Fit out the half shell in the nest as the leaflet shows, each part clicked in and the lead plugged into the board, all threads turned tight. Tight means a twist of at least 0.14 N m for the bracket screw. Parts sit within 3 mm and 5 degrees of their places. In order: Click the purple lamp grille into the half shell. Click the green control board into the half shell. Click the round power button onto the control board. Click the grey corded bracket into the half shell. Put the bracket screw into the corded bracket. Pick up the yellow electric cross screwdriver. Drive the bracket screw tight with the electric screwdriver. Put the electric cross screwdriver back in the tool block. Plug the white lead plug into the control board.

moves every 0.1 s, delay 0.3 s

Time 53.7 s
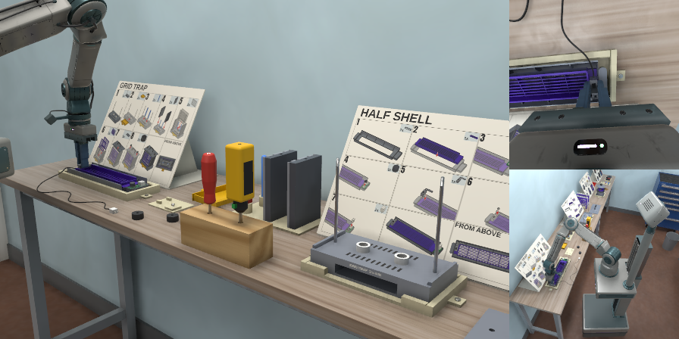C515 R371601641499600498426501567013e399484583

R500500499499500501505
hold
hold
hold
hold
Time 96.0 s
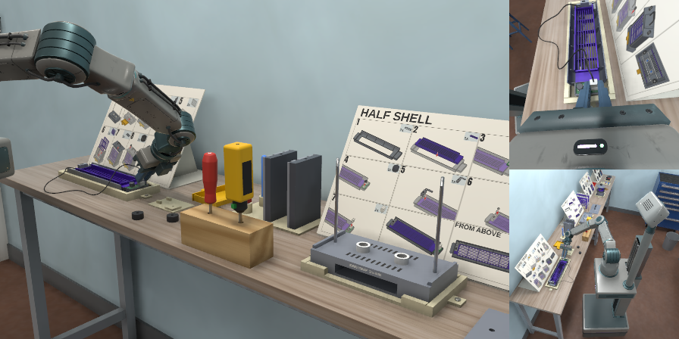C515 R424598595446567551568500573013e413510507

hold
hold
R500502500
R500501500499500499510
R500500500499500499505
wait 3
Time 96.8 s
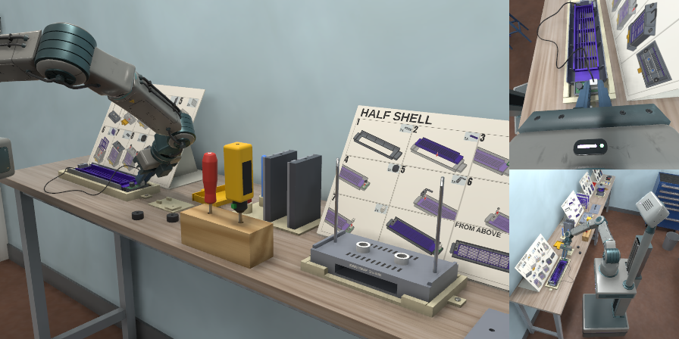C515 R424599595446567550568500573018e413510507

hold
R500497500
R500493500
R500485499
R499477497
R499468493
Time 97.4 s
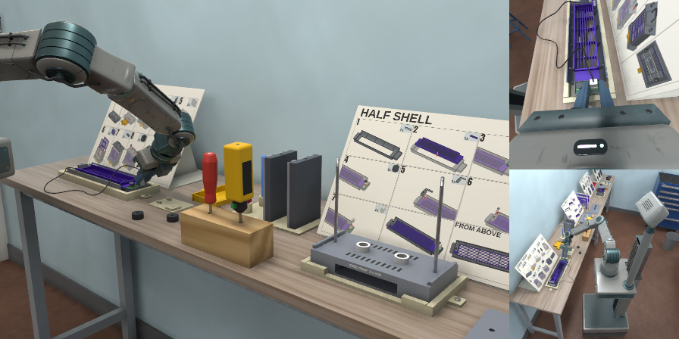C515 R424598595446568550568500573018e413509507

R499461489
R499457486
R499457484
R499461485
R499467487500499501540
